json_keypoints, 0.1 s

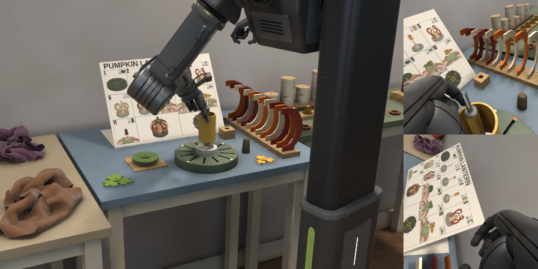R 573 -327 1112, 0 0 -100, 82 58 0, 15, tips 14 20 91, 15 59 92, 6 37 62, -8 34 55, -18 33 50. L 406 -4 953, -28 -33 -90, -77 64 0, 33, tips 13 -7 105, 12 -69 105, 6 -37 54, -8 -36 48, -18 -35 44. Base. Camera -771 1034 1472, 71 -61 -35, -65 -76 1
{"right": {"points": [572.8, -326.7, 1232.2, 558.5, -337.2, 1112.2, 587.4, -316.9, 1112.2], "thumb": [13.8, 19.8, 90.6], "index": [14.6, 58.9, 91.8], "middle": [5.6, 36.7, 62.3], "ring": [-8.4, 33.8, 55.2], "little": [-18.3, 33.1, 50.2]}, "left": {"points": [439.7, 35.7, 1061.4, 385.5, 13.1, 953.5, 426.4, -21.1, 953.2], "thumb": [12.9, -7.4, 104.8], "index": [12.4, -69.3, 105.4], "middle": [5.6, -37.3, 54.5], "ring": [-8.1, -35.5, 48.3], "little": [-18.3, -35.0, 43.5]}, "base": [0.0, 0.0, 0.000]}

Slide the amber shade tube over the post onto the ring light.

{"right": {"points": [572.8, -326.5, 1232.3, 558.4, -337.2, 1112.3, 587.6, -316.7, 1112.3], "thumb": [13.3, 20.0, 90.6], "index": [14.7, 58.2, 91.7], "ring": [-8.4, 33.8, 54.4], "little": [-18.2, 33.1, 50.3]}, "left": {"points": [439.8, 34.9, 1055.0, 391.5, 7.8, 946.8, 420.8, -16.6, 946.6], "thumb": [13.0, -14.7, 104.7], "index": [13.5, -62.2, 104.6], "middle": [5.6, -36.8, 55.1], "ring": [-8.2, -35.7, 48.3], "little": [-17.9, -34.5, 43.8]}}
